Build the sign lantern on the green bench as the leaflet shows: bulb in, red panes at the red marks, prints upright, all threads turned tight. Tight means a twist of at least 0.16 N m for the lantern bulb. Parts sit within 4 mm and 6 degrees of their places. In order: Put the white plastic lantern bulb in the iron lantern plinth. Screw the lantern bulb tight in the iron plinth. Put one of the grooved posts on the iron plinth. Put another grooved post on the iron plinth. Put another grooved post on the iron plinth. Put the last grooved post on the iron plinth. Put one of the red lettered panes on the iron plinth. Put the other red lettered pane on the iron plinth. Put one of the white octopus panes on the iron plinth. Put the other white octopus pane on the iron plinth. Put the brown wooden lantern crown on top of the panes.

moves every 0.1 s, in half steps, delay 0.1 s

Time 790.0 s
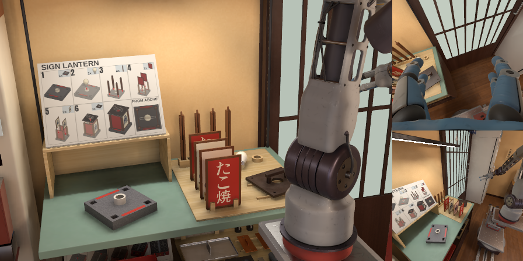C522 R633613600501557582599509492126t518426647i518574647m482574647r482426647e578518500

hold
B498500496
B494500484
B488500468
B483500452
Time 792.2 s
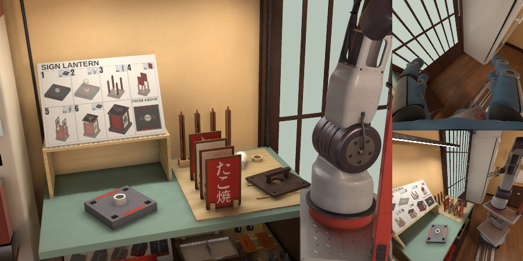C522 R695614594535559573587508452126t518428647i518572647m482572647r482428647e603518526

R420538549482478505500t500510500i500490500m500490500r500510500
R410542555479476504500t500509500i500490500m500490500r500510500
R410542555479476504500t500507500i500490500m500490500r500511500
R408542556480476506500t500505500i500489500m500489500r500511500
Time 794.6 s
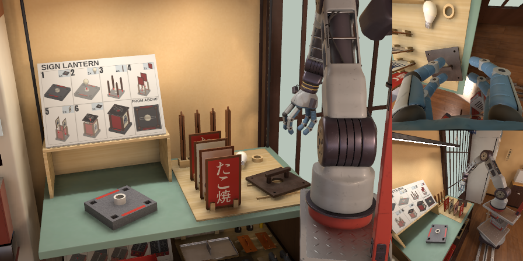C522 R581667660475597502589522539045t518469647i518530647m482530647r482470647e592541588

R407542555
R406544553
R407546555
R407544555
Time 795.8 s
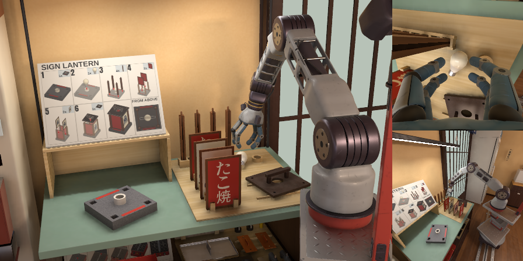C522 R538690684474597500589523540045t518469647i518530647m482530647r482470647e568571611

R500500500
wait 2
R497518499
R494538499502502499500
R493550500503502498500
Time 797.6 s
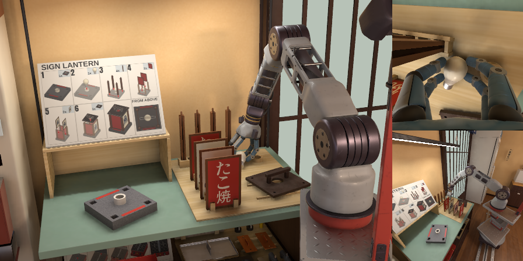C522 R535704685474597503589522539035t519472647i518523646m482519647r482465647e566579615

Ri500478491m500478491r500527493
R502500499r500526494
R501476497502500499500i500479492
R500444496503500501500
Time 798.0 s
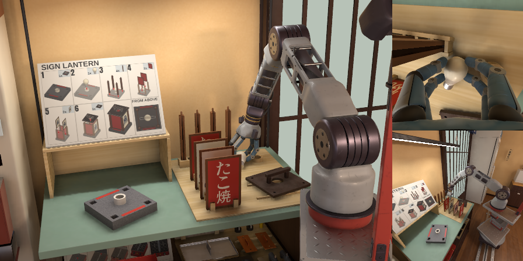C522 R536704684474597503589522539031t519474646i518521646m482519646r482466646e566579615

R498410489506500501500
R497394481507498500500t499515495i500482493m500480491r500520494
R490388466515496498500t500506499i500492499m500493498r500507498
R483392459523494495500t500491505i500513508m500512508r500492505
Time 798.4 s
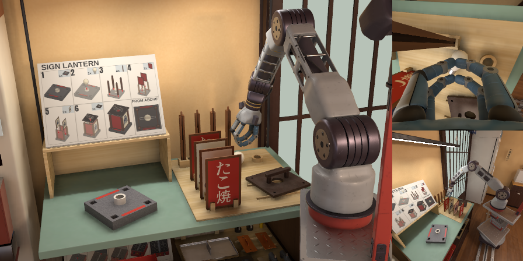C522 R535688682474596507589521540000t519490642i518503639m482500639r482488641e567566608

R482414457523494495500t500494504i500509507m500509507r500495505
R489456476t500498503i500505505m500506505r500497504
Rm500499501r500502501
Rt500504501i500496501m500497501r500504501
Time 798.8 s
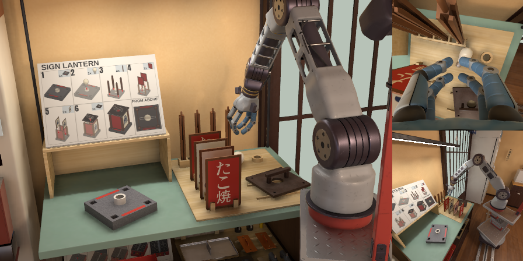C522 R532671675476595519588513546010t519484646i518511646m482508646r482483646e566549594

Rt500504500i500495500m500496500r500505500
R500500500t500505500i500495500m500497500r500505500
R499502498500502500500t500499500i500505500m500507500r500502500
R498514494495512496500t500494500i500510500m500511500r500497500
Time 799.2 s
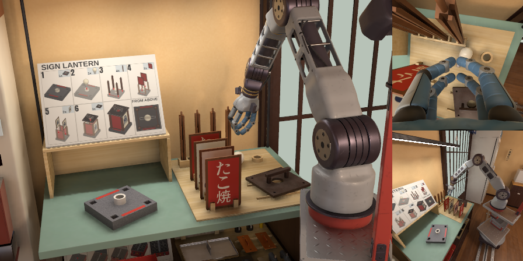C522 R532671675476595518588513545000t519490647i518505647m482505646r482488647e566549595

R497528488490522492500t500491500i500513500m500514500r500492500
R495534484487528491500t500490500i500513500m500513500r500489500
R496534483487530491500t500489500i500513500m500512500r500488500
R496536483486532490500m500509500r500491500
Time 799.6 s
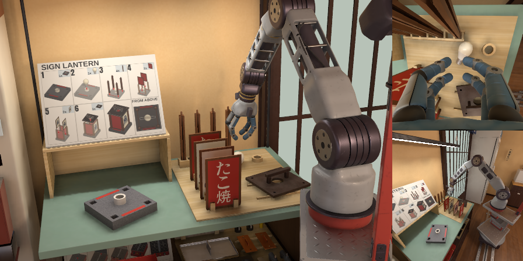C522 R532676673482597516594512533020t519481647i518518647m482518646r482482647e563551596

R495536484486532490500t500495500
R492534484486532490500
R491534487487532491500
R490534488486532490500
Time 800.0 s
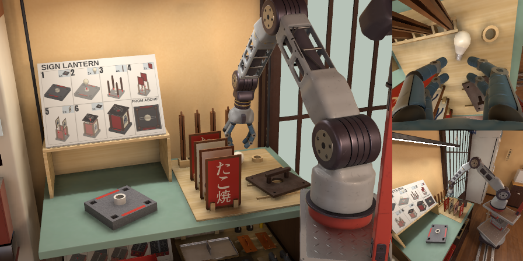C522 R531684669493599508600507507038t519473647i518527647m482527646r482473647e559556599

R490536488486530490500
R492534491490522492500
R496532498495514496500
R497520499497508499500
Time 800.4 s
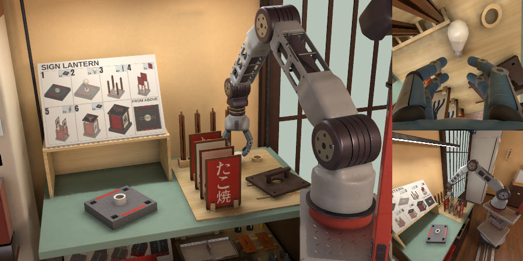C522 R529691667500600501599500488038t519473647i518527647m482527646r482473647e554562602

R500508500
R500502500
R500502500
hold
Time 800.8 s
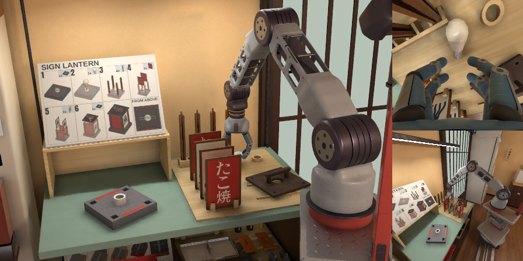C522 R529693667500600500599500486038t519473647i518527647m482527646r482473647e554564603

hold
R500516500499500498500
R503534501
R501548502
R501546502502498499500t500502500i500498500m500499500r500502500
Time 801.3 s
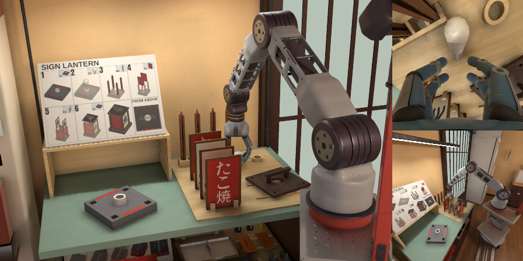C522 R530697667501600500599499486038t519473647i518527647m482527646r482473647e553567605

R501546502t500505500i500495500m500496500r500505500
R503538501t500505500i500495500r500505500
R501524502t500505500i500495500m500496500r500505500
R500508500t500504500i500495500m500496500r500505500
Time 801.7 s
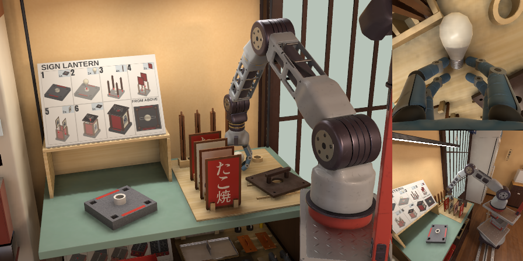C522 R530706667501600500599499487029t519478647i518523647m482523646r482477647e552573608

Rt500503500m500496500
Rt500503499i500495499m500496499r500505499
Rt500507498i500490497m500492498r500509497
Rt500509497i500487495m500489496r500511496
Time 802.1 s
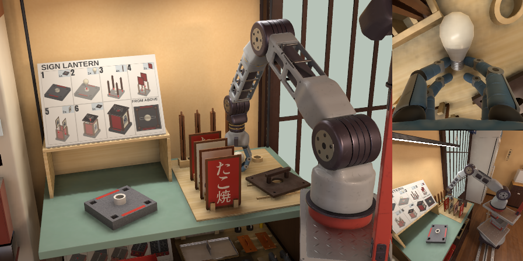C522 R530706667501600500599499487023t519481647i518519647m482519646r482483646e552573608

R501500497500502500500t500507497i500489496m500493497r500507497
R505496490500514500500t500507498m500497499r500503499
R509494480500528500500t500505499i500493498m500502502r500498502
R513494475500536500500i500494498m500504502r500496502
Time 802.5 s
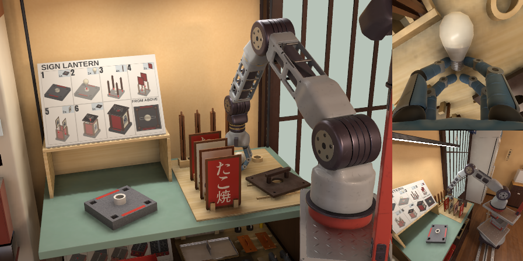C522 R530706666501600500598499480021t519481646i518518646m482511643r482491643e552573608

R512498474500536500500t500504499i500495499m500504502r500496502
R512498474500536500500t500503499i500496499m500504501r500496501
R512500474500536500500i500496499
R513502475500536500500i500497499m500503501r500497501
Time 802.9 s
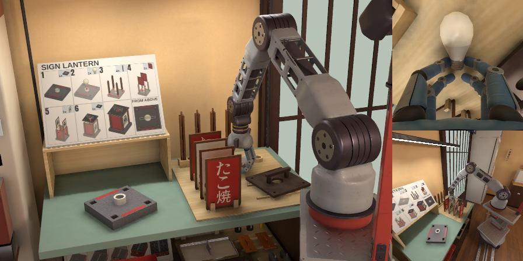C522 R533706660501600500590499455022t519481647i518519647m482515645r482486645e553569606

R513506475500534500500t500502499i500498499
R508506486500522500500t500501500i500499500m500499500r500501500
R503502493t500499500i500499500
Ri500501500m500499499r500501499
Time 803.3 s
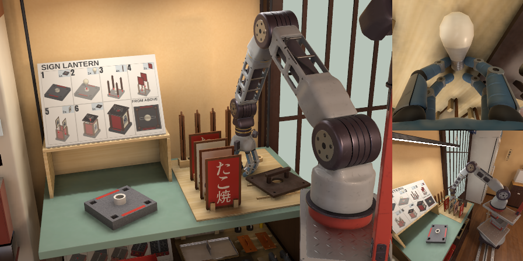C522 R535706657501600500579500439023t519481647i518520647m482517646r482484646e554567605

Rt500499500m500501500r500499500
Rt500499500i500501500m500502500r500498500
Rt500497500i500503500m500504500r500496500
Rt500494500i500506500m500508501r500491501
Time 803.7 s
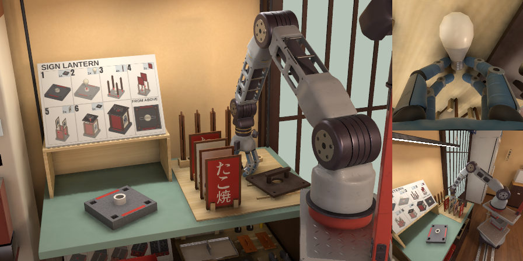C522 R535706656501600500579499439026t519479647i518521647m482517646r482484646e554567605

Rt500491500i500509500m500511501r500488501
Rm500510501r500489501
Rr500492500
hold
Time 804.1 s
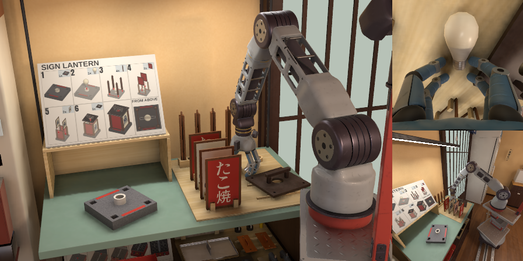C522 R535706656501600500579499439043t519470647i518529647m482528647r482473647e554567605

Rm500502500
Rr500499500
hold
hold
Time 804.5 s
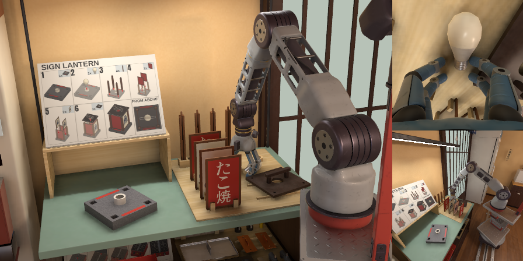C522 R535706656501600500579499439045t519470647i518530647m482530647r482470646e554567605

R500478500t500498499i500502499m500502500r500498500
R502454503497500502500t500500499i500500499m500501500r500499500
R510440512489502512500
R519444523480504520500t500501500m500499500r500501500
R531450535474504526500
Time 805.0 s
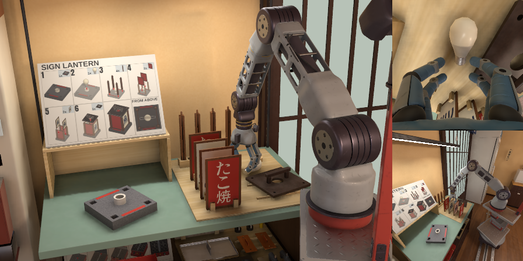C522 R535700657500600499579499439046t519469646i518531646m482531647r482469646e556563603

R540460544472504527500
R550472549472504527500
R553482547474504526500
R552494545476504525500
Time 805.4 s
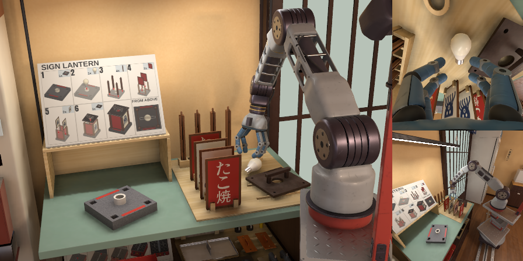C522 R543690665480596479577502436045t519470646i518531646m482530647r482470646e569567609

R545502538478504521500
R528514522485502514500
R509518506493502507500
R499514498
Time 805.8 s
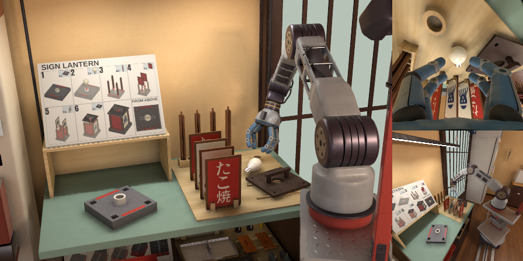C522 R551690672466587466575504434045t519470646i518531646m482530647r482470646e578579617

R499506498
hold
hold
hold
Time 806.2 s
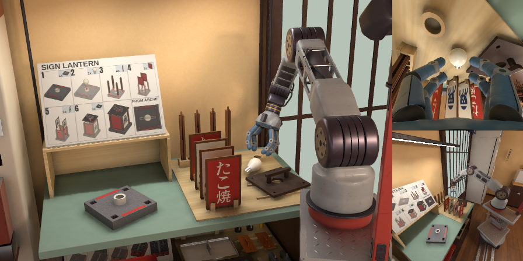C522 R551692672465587465575504433045t519470646i518531646m482530647r482470646e579581618

R497516495502502499500
R492534488
R489544486502504499500
R487544487502504499500t500501500i500499500m500498500r500501500
R487542487t500504500i500496500m500495500r500505500
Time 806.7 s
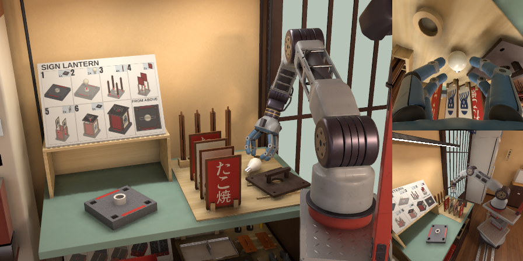C522 R550697670465587466574504432045t519470646i518531646m482530647r482470646e578582618

R488536489
R494522494t500504500i500496500m500495500r500504500
Rt500504500i500496500m500495500r500504500
R500500500t500499500i500496500m500499500r500499500
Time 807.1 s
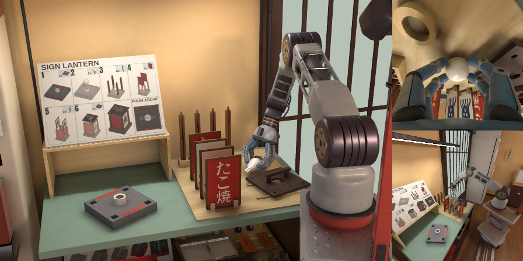C522 R548704668464587467573504432038t519473646i518527646m482526647r482473646e576585619

Ri500499500
Rt500506498i500492498m500491497r500509498
Rt500514496i500485495m500482494r500519494
Rt500518495i500477492m500476491r500525492
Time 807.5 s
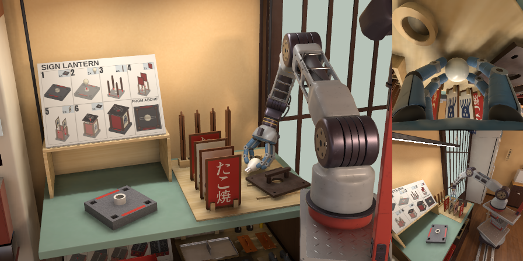C522 R548704668464587467573504432036t519473646i518525646m482525646r482473646e576585619

Rt500516495
Rt500509497i500485495m500483495r500516495
hold
R500496500
R500474500502500499500t499510497
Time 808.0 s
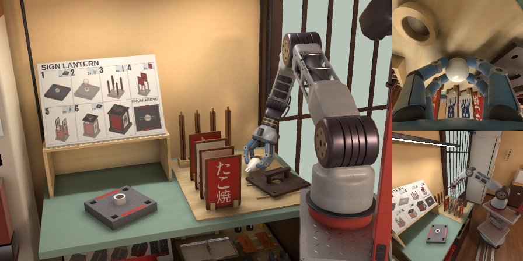C522 R548704668464587467573504432032t519476646i518524646m482524646r482475646e576585619

R499446498504500500500
R493414497514496500500
R490398495523492499500
R483388492531490497500t500511497i500484495m500482494r500517495
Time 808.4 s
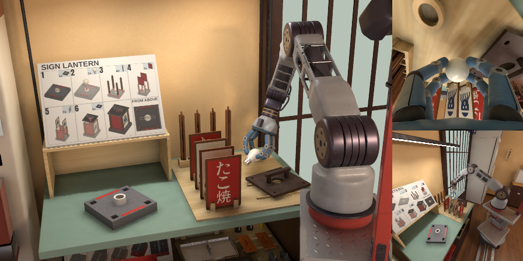C522 R547692668465590473574509433032t519476646i518523646m482524646r482475646e576576615

R478390488534488497500t500510497i500485496m500483495r500516495
R468394483534486497500
R461400480534484497500
R452408473534482497500
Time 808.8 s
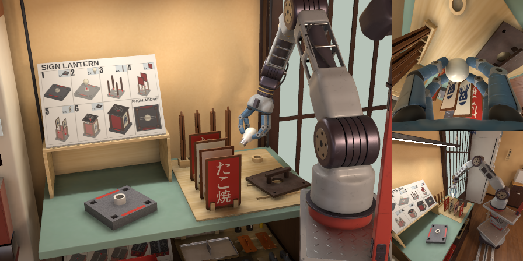C522 R542670665468595492580522444032t519476646i518524646m482524646r482475646e574553600

R446416471534480497500
R436426467531478497500
R431436463529476498500
R425446457529476498500
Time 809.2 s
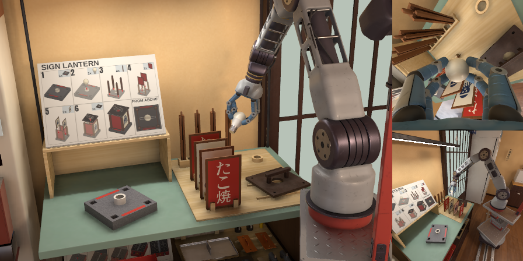C522 R532655661470595508586531460032t519476646i518523646m482524646r482475646e569538582

R419456454528474499500
R414468450528472499500
R411478450525472498500
R408488445525470498500t499510497
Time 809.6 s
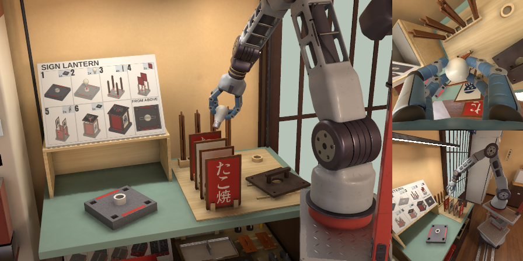C522 R515645652468592522592536484032t519476646i518523646m482524646r482475646e565530569

R406498446525470498500
R407506443522470498500
R405512444522470498500t500511497i501484495r501517495
R406518441522468498500t500510497i501485495r501516495
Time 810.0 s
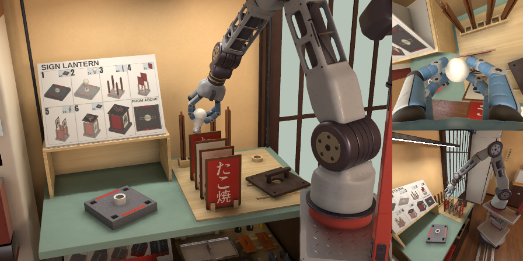C522 R496644641464588531593534510032t519476646i518523646m482524646r482475646e559528561

R406524441522468498500t500511497i501484495r501517495
R409530442521470499500t499510497i501485495r501516495
R409534442521472499500t499511497i501484495r501517495
R410536444522472498500i501484495
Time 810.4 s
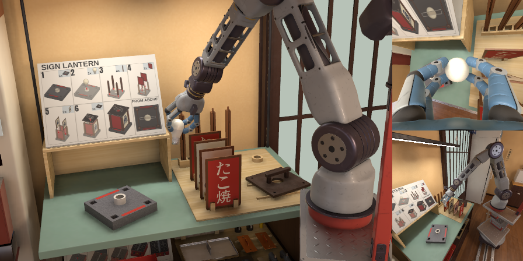C522 R475650627458583536588528538032t519476646i518523646m482524646r482475646e549530558

R410540444522472498500t500510497i501486495m501484495r501516495
R410542444521472499500t500511497i501484495m501482495r501517495
R410544444521472499500t500510497i501486495m501484495r501516495
R412548444522474500500t499510497m501484495r501516495
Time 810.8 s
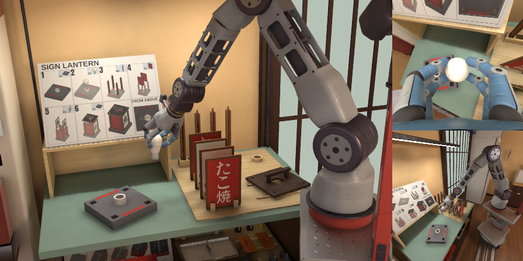C522 R456658616452578540579519559032t519476646i518523646m482524646r482475646e537535556

R415552445522474500500t499512496i501483494m501482494r501519494
R420556444522474500500t499511496i501485495m501483494r501518494
R421556446523476502500t500513496i501482494m501480493r501520493
R428556451521480503500t500514495i501480493m501478492r501522492
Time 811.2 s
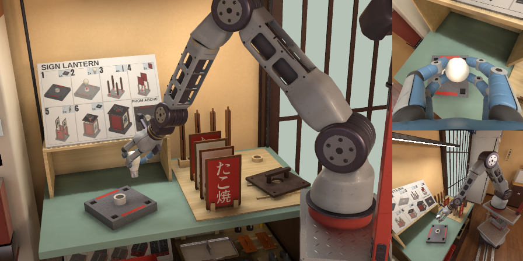C522 R439669605444572542567508574031t519476646i518523646m482524646r482475646e522544554

R441552459517482501500t500515495i501479493m501477492r501523492
R463542476512488500500t499515495i501479493m501477492r501523492
R484530489506494501500t499510497i501486496m501484495r501516495
R496516498i501487496m501484495r501517495
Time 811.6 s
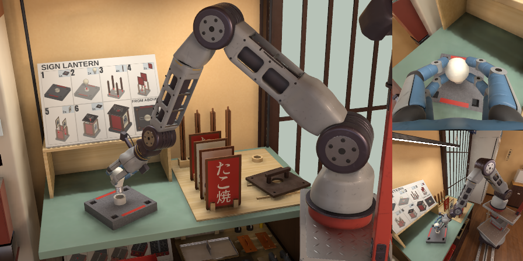C522 R428679598440567543558500581031t519476646i518523646m482523646r482475646e510555552

R499506498i501486496m501484495r501517495
Ri501486496m501484495r501517495
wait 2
R502502503
R504506507
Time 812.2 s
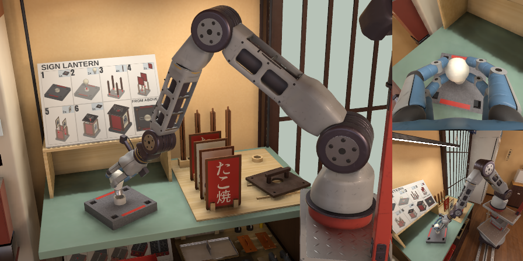C522 R428680597439566543558500581032t519476646i518523646m482524646r482475646e509556552

R504510507
R501512502
R500514500
R500516500
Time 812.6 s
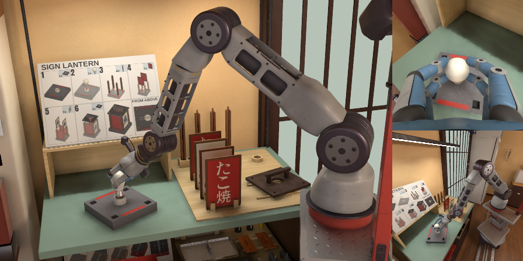C522 R428682598439566543558500581032t519476646i518523646m482524646r482475646e508558553

R500516500
R500516500
R500510500
R500506500
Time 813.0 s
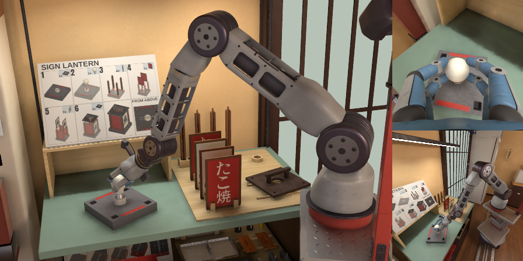C522 R428685598439566543558500581032t519476646i518523646m482524646r482475646e507560554

R500504500502500499500t499511497i501485495m501483494r501518494
Rt499512496i501482494m501480493r501520493
Rt499514495i501480493m501478492r501523492
Rt499515495i501479492m501477491r501524491
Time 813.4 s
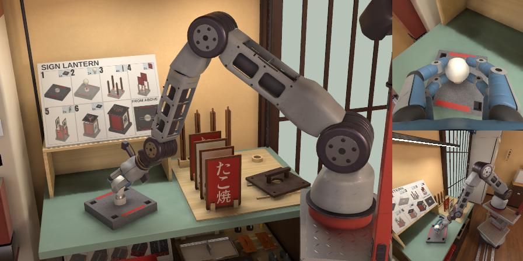C522 R428686598439566544558500581031t519476646i518523646m482524646r482475646e506560554

Rt500511497i501484495m501482494r501518494
Rt500504499i500494499m500494499r500506499
Rt500499500i500501500m500501500r500499500
hold
Rt500499500m500501500r500499500
Rt500499500i500501500
Rt499497500i500503500m500503500r500497500
Rt499494500i500507500m500507500r500494500
Rt499493500i500507500m500507500
Rt500496500i500504500m500504500r500497500
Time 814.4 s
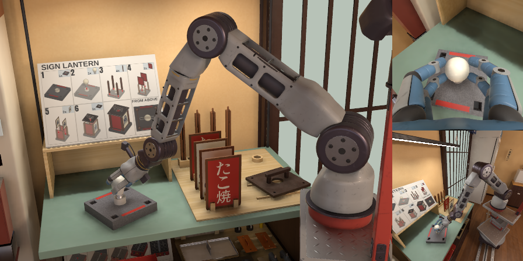C522 R428686598439566544558500581041t519471646i518528646m482528647r482471646e506560554

R498500501499500498500i500502500m500502500
R497498502490496492500t500499500i500502500m500502500r500498500
R497498502481492481500
R498496504478490476500
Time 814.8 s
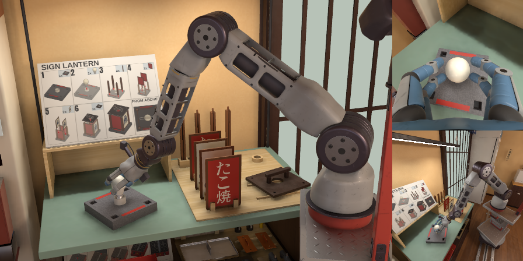C522 R428686598440569541557500582050t518467646i518533646m482533647r482467646e507560554

R496496500477488475500
R497496502478488473500
R497496502479488471500
R497498502481488470500
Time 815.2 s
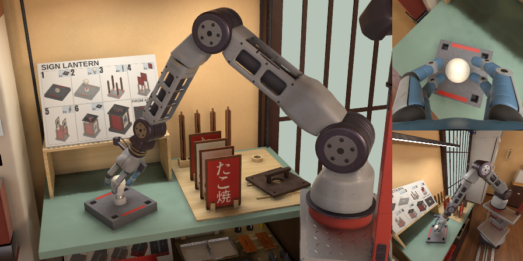C522 R428686598451584525551504586051t518466646i518534646m482534647r482466646e509558557

R495498503483488470500
R494498502485488469500
R496498500487488468500
R496500500487488468500
